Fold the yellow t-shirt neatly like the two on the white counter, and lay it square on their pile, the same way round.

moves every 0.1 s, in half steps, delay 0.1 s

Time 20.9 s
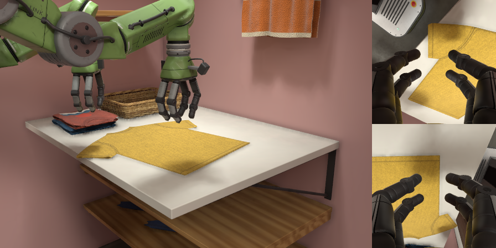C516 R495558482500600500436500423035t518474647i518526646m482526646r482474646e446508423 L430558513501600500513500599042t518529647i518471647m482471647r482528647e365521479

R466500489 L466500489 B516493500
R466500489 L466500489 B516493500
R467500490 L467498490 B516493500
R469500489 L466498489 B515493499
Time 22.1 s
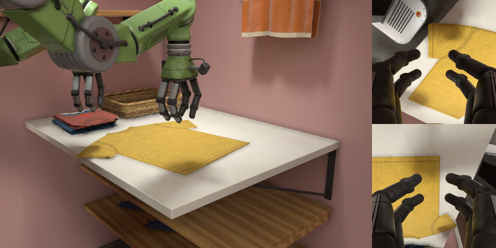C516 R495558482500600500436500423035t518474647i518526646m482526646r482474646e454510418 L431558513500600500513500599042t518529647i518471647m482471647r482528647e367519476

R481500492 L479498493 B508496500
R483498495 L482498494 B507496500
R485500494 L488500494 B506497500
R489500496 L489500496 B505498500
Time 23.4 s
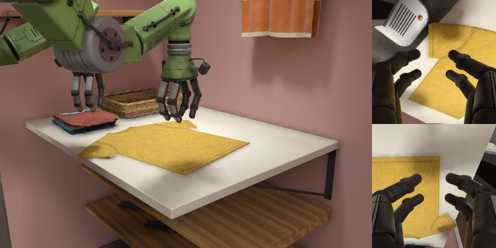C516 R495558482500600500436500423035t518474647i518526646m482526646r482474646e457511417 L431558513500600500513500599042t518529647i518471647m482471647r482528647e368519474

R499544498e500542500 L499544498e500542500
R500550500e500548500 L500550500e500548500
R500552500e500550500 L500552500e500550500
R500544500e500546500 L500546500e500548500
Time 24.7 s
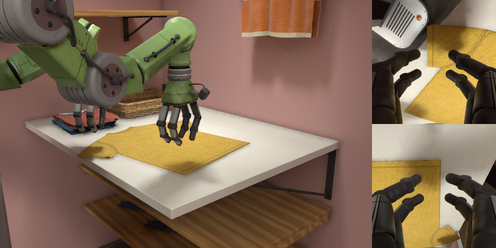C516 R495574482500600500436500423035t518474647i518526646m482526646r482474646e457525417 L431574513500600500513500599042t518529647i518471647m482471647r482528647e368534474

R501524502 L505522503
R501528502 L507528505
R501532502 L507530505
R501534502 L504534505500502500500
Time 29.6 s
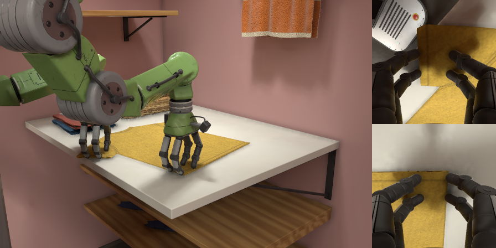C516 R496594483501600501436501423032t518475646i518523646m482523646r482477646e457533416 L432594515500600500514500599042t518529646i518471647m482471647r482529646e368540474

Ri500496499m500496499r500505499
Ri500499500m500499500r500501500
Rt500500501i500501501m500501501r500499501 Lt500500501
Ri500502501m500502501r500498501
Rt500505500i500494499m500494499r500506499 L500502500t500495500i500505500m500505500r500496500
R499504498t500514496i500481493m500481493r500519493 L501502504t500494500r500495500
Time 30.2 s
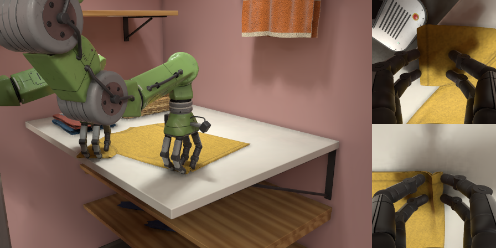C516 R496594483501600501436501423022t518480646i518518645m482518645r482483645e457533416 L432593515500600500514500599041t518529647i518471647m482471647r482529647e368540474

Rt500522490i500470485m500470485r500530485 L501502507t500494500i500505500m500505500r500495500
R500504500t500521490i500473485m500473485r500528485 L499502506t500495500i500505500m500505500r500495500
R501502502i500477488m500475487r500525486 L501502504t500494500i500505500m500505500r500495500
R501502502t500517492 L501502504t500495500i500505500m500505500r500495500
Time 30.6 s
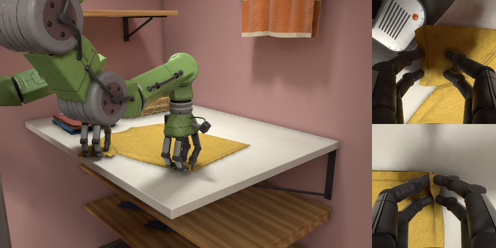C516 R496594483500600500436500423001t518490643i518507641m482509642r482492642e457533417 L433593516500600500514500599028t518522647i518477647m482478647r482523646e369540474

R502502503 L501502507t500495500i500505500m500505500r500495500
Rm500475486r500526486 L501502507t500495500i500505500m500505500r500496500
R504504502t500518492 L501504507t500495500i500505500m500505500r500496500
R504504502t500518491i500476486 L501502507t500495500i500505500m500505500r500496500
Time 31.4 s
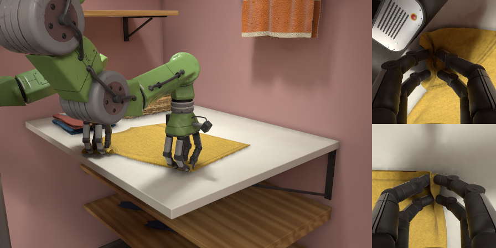C516 R497594484500600500436501423000t519490644i518507643m482509643r482492644e457533418 L433593519500600500514500599006t518509647i518488647m482489647r482512646e371540474

R500502500 Lt500495500i500506500m500506500r500495500
Lt500495500i500507499m500506500r500495500
R500504500 Lt500500499i500508499m500507500r500494500
L499504498t500500499i500504498m500508498r500493499
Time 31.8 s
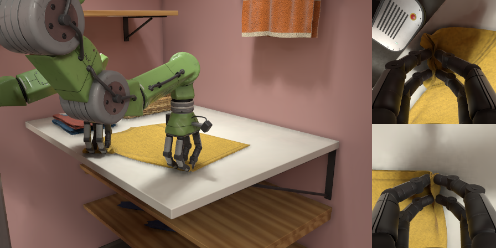C516 R497594484500600500436501423000t519490644i518507643m482509643r482492644e457533418 L433593519500600500514500599002t518508648i518490649m482491649r482510648e372540474

Lt500496498i500506497m500506497r500496498
Lt500486494i500518491m500518490r500483491
Lt500477489i500530483m500530482r500471483
Lt500473484i500538475m500538474r500463476
Lm500537475
Lr500464477
hold
L499500498500502500500
R500500500 L499494498500504500500
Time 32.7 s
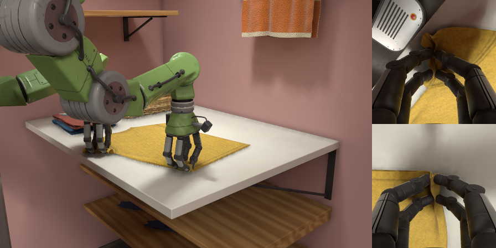C516 R497594484500600500436500423000t519490644i518507643m482509643r482492644e457533418 L433593519500600500515500599000t518507647i518491648m482492647r482509647e371540474

R500498500498500501500 L500488500498506501500
R500496500 L501482502498510501500
R502494499500502500500 L502478503500512500500
R502490499 L504474505500514500500
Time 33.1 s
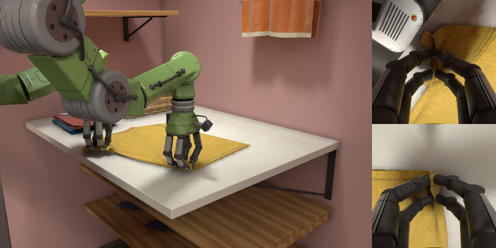C516 R497593484500600500436500423000t519490644i518507643m482508644r482492644e458533418 L433590520500600500521500598000t518507647i518491648m482492647r482509647e372540475

R501490502 L505470506500514500500
R501490502 L507470509500516500500
R502490503 L510470510500518500500
R502488503 L513468513500518500500
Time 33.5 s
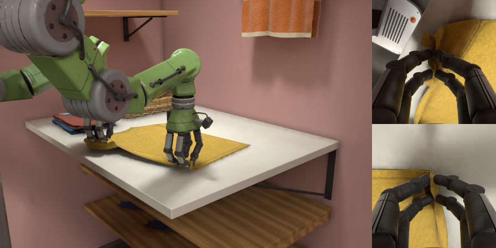C516 R497591485500600500435500424000t519490644i518507643m482508644r482492644e458532419 L435584521500600499532501595000t519507647i518491648m482492647r482509647e375538477

R504490505 L515468516501520502500
R507490505500502500500 L518470519501520502500
R508490507 L522472521500520500500
R506490508 L523474523500520500500
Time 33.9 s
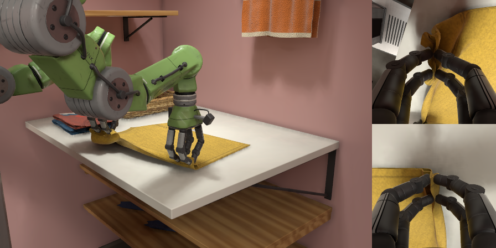C516 R499589486500600500435500424000t519490644i518507643m482508644r482492644e459531420 L439578526499600500545501589000t519507647i518491648m482492647r482509647e381536481

R506492508 L524478524500520500500
R507492505 L524482527502520499500
R507494505 L525484526500518497500
R506494508 L524486524502518499500
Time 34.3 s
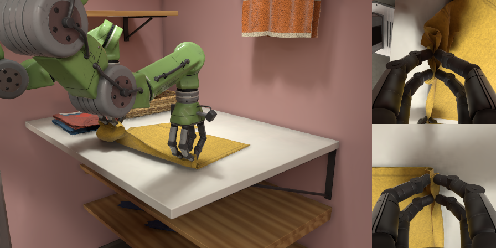C516 R500588488500600500435500424000t519490644i518507643m482508644r482492644e460531422 L444574531500600500557500582000t519507647i518491648m482492647r482509647e387534485

R506496508 L524490524500516500500
R507496505500502500500 L521492524500516500500
R505498503e504502505 L519496521500514500500e521486517
R504498505 L516498518502512499500
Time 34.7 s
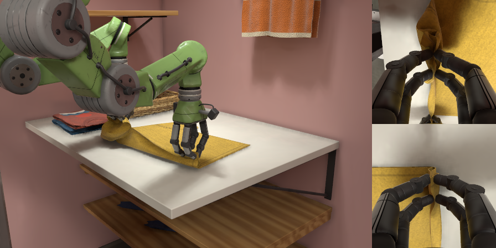C516 R502587489500600500434499425000t519490644i518507643m482508644r482492644e461531424 L449572536499600499566501575000t519507647i518491648m482492647r482508647e392531490

R504498505 L515498516502512499500
R502500503 L513498513502510499500
L509498508502506499500
R500498500
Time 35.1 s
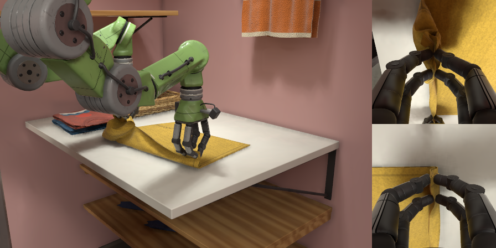C516 R502587490500600500434500425000t519490644i518507643m482508644r482492644e462531425 L452572540500600500571500570000t519507647i518491648m482492647r482508647e395531492

hold
hold
L499500498
hold
R500498500 L501498502500502500500
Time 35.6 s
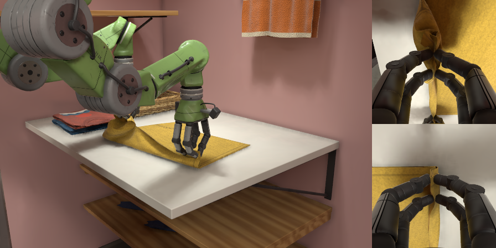C516 R502587490500600500434500425000t519490644i518507643m482508644r482492644e462531425 L452572540500600500571500570000t519507647i518491648m482492647r482508647e395531492

R501498502 L504496505499506498500
R502496503 L509496508499508498500
R502498503 L513500513500510500500
R502500503 L515504516500512500500
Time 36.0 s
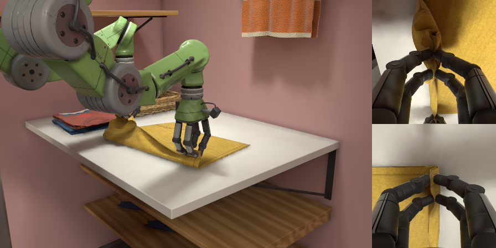C516 R503587491500600500434500425000t519490644i518507643m482508644r482492644e463531426 L453572541500600499574500567000t519507647i518491648m482492647r482508647e397530494

R505502503 L516506518500512500500
R507500505 L518508519502514499500
R505500506 L518510519502516499500
R504502505502502499500 L519514518500516500500
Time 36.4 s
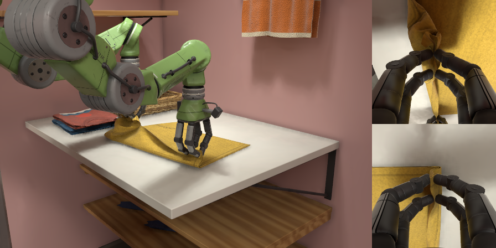C516 R504587492500600500434499425000t519490644i518507643m482508644r482492644e464530427 L457574545500600500580500560000t519507647i518491648m482492647r482508647e401530497

R504504505 L520516520500516500500
R507504505 L518520519502518499500
R507504505 L516520518502518499500
R505504503 L515522516502518499500
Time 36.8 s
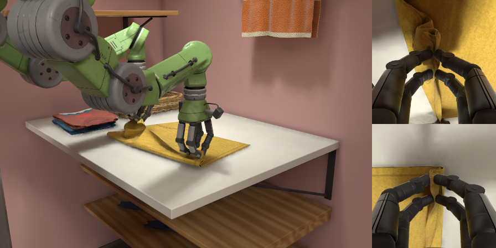C516 R505588494500600500433500425000t519490644i518507643m482508644r482492644e464531429 L461578550500600500587500549000t519507647i518491648m482492647r482508647e405531501

R502506503 L514524514502518499500
R502506503 L511524511502518499500
R501506502 L509524508502516499500
R500506500500502500500 L508524507499516498500
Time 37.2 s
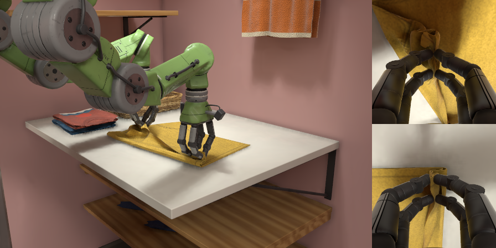C516 R506589495500600500433500425000t519490644i518507643m482508644r482492644e465531429 L464583553500600500593500538000t519507647i518491648m482492647r482508647e407532503

R500504500 L504524505499514498500
R500504500 L502522503502512499500
R500504500 L501520502502512499500
R500504500 L501516502502510499500
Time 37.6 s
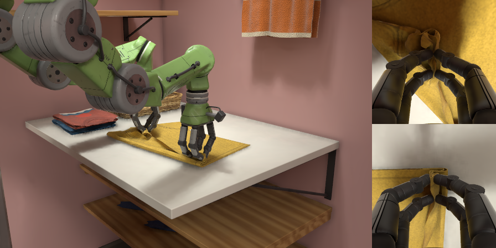C516 R506591495500600500433500426000t519490644i518507643m482508644r482492644e465531430 L465589554500600499596500529000t519507647i518491648m482492647r482508647e408533504

L500512500500508500500
R500502497 L499510498500506500500
hold
hold
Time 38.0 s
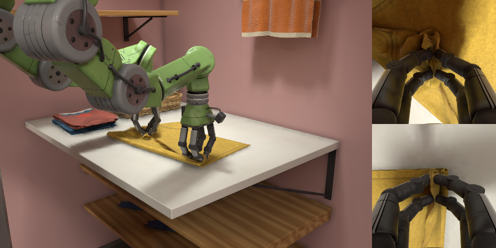C516 R507591495500600500433500426000t519490644i518507643m482508644r482492644e465532430 L466591554500600499597500524000t519507647i518491648m482492647r482508647e408533504

hold
hold
hold
R501500502t500516492i500478488m500476487r500524487 L504498499t499477487i500533479m500533479r500469480
R505500506t500503498i500494497m500492496r500508496 L507498499t499494495i500514491m500513491r500487492
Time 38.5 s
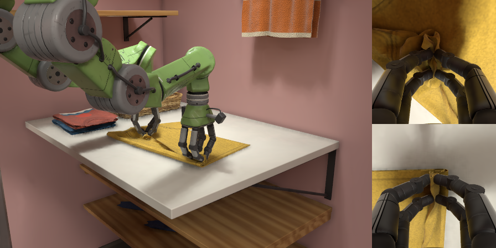C516 R507592495500600500433500426001t519490644i518507643m482508644r482492644e465532430 L466591554500600499597500524000t519507647i518491648m482492648r482508647e408533504

R506500508t500488502i500514503m500512502r500488502 L510500500t499514499i500490498m500489498r500511499
R508498507t500483502i500521504m500519503r500480503 L511500501t499521500i500482499m500480499r500519500
R508498507t500481502i500524504m500522503r500478503 L510498503t500522501i500478501m500478500r500522501
R507498505t500491501i500513502m500513502r500487502 L508498501t500511500i500486501m500486501r500514501
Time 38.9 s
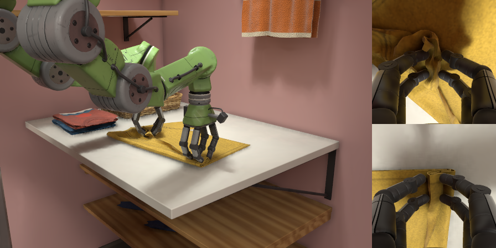C516 R509592497500600500433500426038t519472646i518526647m482527647r482474647e467531432 L468591555500600499597500524038t518528647i518474646m482474646r482526646e410533505

R504500505t500498500i500505500m500504500r500496500 L508498501t500502500i500495500r500505500
R505500506 L508498501m500500501
R506500508i500499500 L508498501r500499500
R508500507 L510498500m500501500
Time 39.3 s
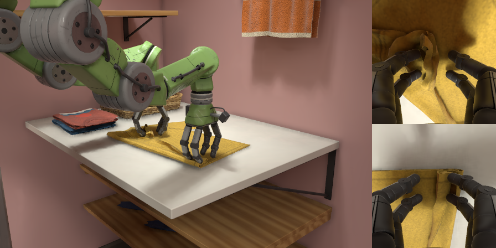C516 R510592499500600500433500426040t519472646i518528647m482528646r482472647e468531434 L470591555500600499597500524040t518528647i518472646m482472647r482529646e411532506

R507498505 L511498501
R505498506 L511498501
R505498506 L508500501
R505500506 L507498499
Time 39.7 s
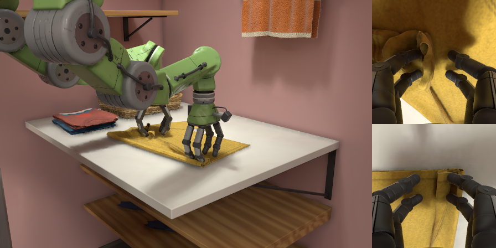C516 R511592500500600500433500426040t519472646i518528647m482528646r482472647e469531435 L472591556500600499597500524040t518528647i518472646m482473647r482528646e413532507

R505498503 L504498499
L502498499
R499500498
hold
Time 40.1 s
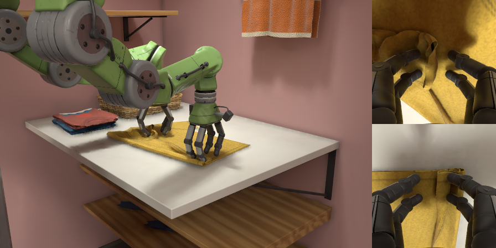C516 R512592501500600500433500426040t519472646i518528647m482528646r482472647e470530436 L473591556500600499597500524040t518528647i518472646m482473647r482528646e413532507

hold
hold
R502498503 L506498501
R505498506 L511498501
R509498508 L514500502
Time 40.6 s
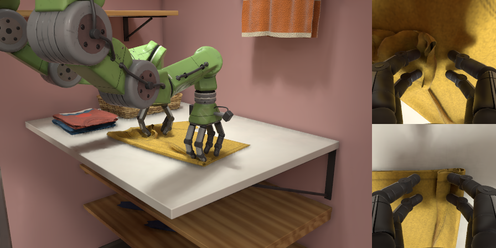C516 R513592502500600500433500426040t519472646i518528647m482528646r482472647e470530437 L474591556500600499597500524040t518528647i518472646m482473647r482528646e414531508

R509500508 L514500502
R509500508 L514500502
R507498509 L514500502
R506498508 L514498502
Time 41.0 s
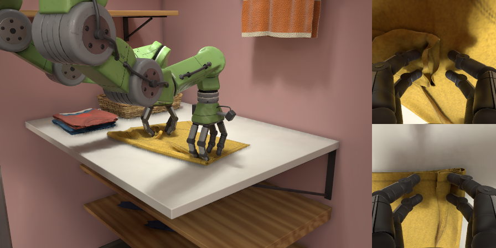C516 R515592504500600500433500426040t519472646i518528647m482528646r482472647e472530439 L478591557500600499597500523040t518528647i518472646m482473647r482528646e417531509

R508500507 L512498503
R509498508 L512498503
R509498508 L514500502
R509498508 L517498502
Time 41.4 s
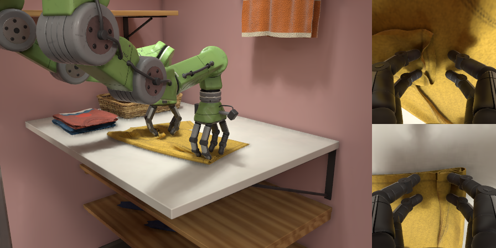C516 R516592506500600500433500426040t519472646i518528647m482528646r482472647e473529441 L481591558500600499597500524040t518528647i518472646m482473647r482528646e420530511

R509500508 L514498502
R506500508 L513500500
R506498508 L513500500
L508498501
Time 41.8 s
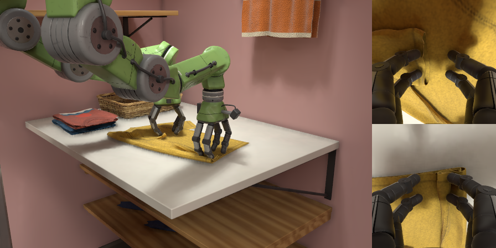C516 R518592508500600500433500426040t519472646i518528647m482528646r482472647e475528443 L484592558500600499597500524040t518528647i518472646m482473647r482528646e422529512

hold
hold
hold
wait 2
R500496500 L499492498
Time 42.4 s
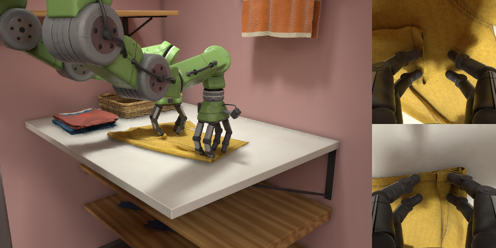C516 R518592508500600500433500426040t519472646i518528647m482528646r482472647e475528444 L484592559500600499597500524040t518528647i518472646m482473647r482528646e422528512

R500494500 L500484500
R499490498 L501476502
R498486497 L501472502
R499484498 L502468503
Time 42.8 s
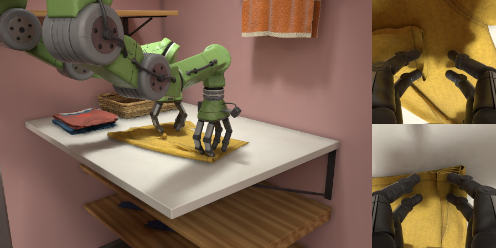C516 R518590508500600500433500426040t519472646i518528647m482528646r482472647e475528444 L485587559500600500597500524040t518528647i518472646m482473647r482528646e423527513

R499484498 L505466506
R499484498 L509464511
R499482498 L510468515
R499484498 L509472518
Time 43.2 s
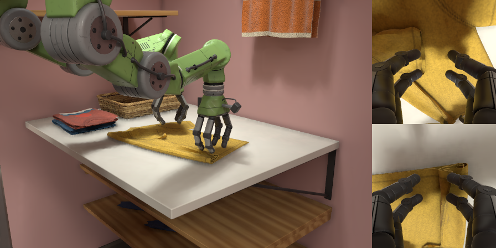C516 R518587508500600500433500426039t519472646i518528647m482528646r482472647e475527444 L486581562500600499597500524040t518528647i518472646m482473647r482528646e425524515

R499486498 L509474518
R499488498 L507480515
R499490498 L506484513
hold
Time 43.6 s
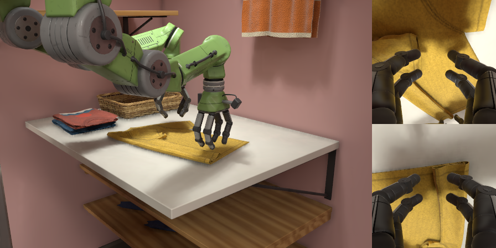C516 R518585508500600500433500426039t519472646i518528647m482528646r482472647e475526444 L488577565500600499597500523040t518528647i518472646m482473647r482528646e428521518

hold
hold
hold
B503500500
B512500500
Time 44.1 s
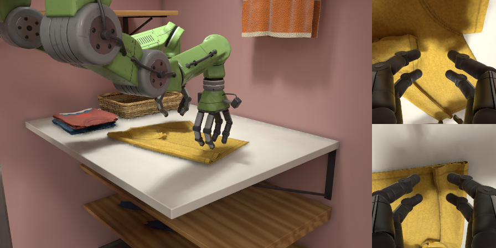C516 R518584508500600500433500426039t519472646i518528647m482528646r482472647e475526444 L488577566500600499597500524040t518528647i518472646m482473647r482528646e428521518

B524500500
B535500500
B542500500
B544500500
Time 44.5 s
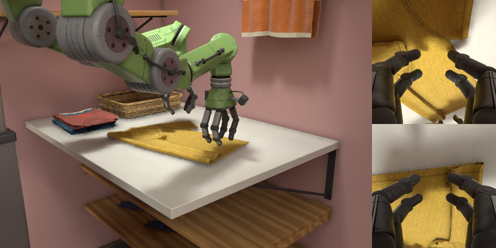C516 R528584517500600500433500426039t519472646i518528647m482528646r482472647e485526453 L498576574500600500597500524040t518528647i518472646m482473647r482528646e438521527

L501500502 B541500500
B533500500
B521500500
hold
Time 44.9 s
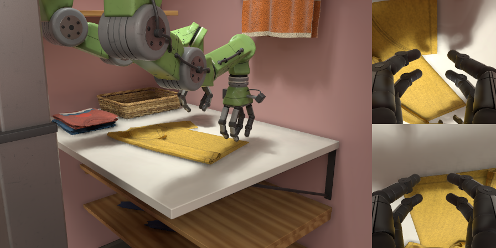C516 R539585527500600500433500426039t519472646i518528647m482528646r482472647e495526462 L509577585500600499597500524040t518528647i518472646m482473647r482528646e447521536

hold
hold
hold
hold
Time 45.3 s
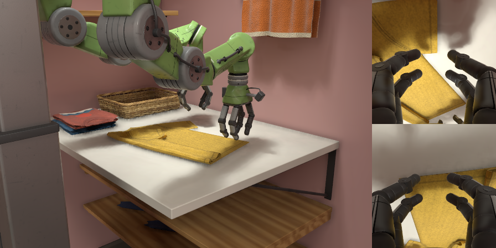C516 R538584526500600500433500426039t519472646i518528647m482528646r482472647e495526462 L507576583500600500597500524040t518528647i518472646m482473647r482528646e448521536

hold
hold
hold
hold
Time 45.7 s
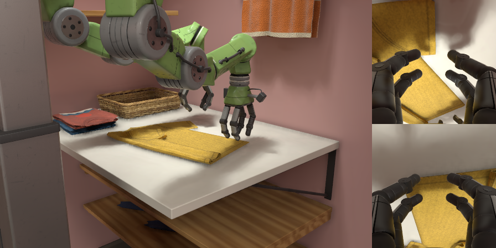C516 R539585527500600500433500426039t519472646i518528647m482528646r482472647e495526462 L509577584500600499597500524040t518528647i518472646m482473647r482528646e448521536

R497496500t500503500i500497500m500497500r500503500 L494498499
R501498507i500494498m500495499r500506499 L495500507
R503500513500498500500t500501500i500498500m500498500r500502500 L493502513
R504502518t500503499i500494499m500495499r500505499 L489504519500498500500
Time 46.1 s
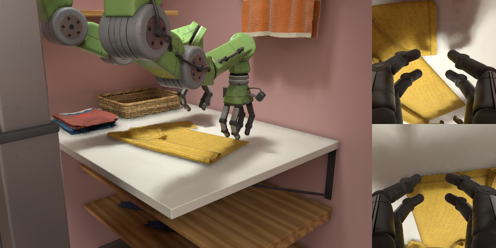C516 R539585528500600500433500426033t519474646i518524646m482525646r482476646e496526464 L507577586500600499597500524040t518528647i518472646m482473647r482528646e448521537

R505500519500498500500t500500501i500501501m500501501r500499501 L485506520
R503500520500498500500 L483508521500498500500
R503500523502496499500t500499501 L483510524
R504502525502496499500i500502500r500499500 L483514524502498499500
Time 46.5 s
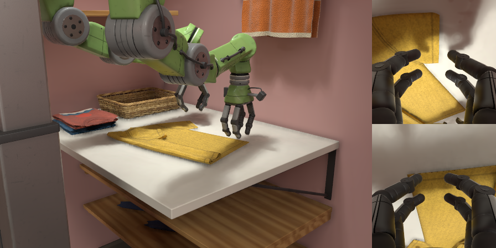C516 R540585533500600500434500424033t519475647i518524647m482525647r482476647e498524468 L505579590500600499597500525040t518528647i518472646m482473647r482528646e447521539

R506504523 L483516524502496499500
R506506521500496500500 L483520521
R504506518 L488520517501498502500
R503508513502496499500 L490522513501498502500
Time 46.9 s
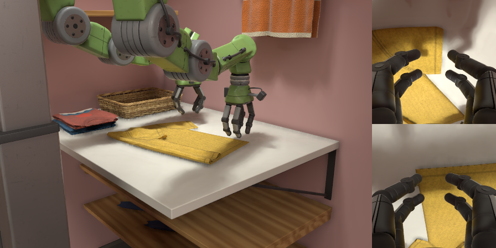C516 R541587537500600499436500423034t519475647i518525647m482525647r482475647e500523472 L501583595500600499596500527040t518528647i518472646m482473647r482528646e446522541

R502508509 L492520509502498499500
R501512504 L492524503
R501514504 L494522502
R501518502 L496524501
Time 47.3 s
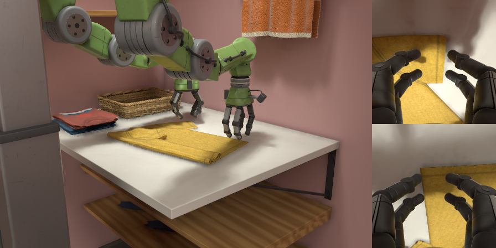C516 R541589539500600500437500422034t519475647i518525647m482525647r482475647e501523473 L500588597500600500596500528040t518528647i518472646m482473647r482528646e445523542

R501516502 L497520500
R500514500 L497518500
R499510498 L499512498
R498508497 L499508498
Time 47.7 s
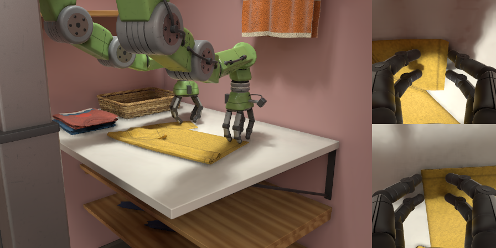C516 R542593540500600500437500422034t519475647i518525647m482525647r482475647e501523474 L500593597500600500596500528040t518528647i518472646m482473647r482528646e445524542

hold
R500500497 L499500498
hold
hold
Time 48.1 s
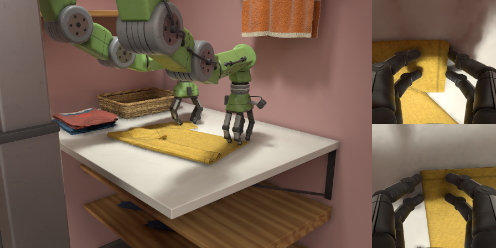C516 R542593540500600500437500422034t519475647i518525647m482525647r482475647e501524474 L500593597500600500596500528040t518528647i518472646m482473647r482528646e445524542

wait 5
R499500498 L500498497
L500500497
R499502498500498500500 L499502498
Rm500500499 L499504498
L499506498
R499502498
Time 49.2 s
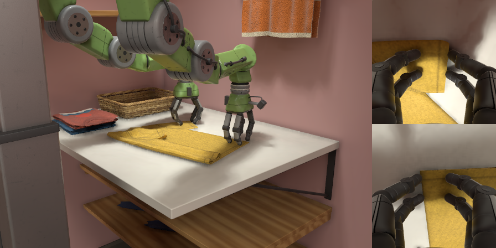C516 R542593540500600500438500422034t519475647i518525646m482525646r482475647e501523474 L500594597500600500596500528040t518528647i518472646m482472646r482528646e446524542

Li500501501
R500504500 L498504497
Rm500500501
Lm500499501
hold
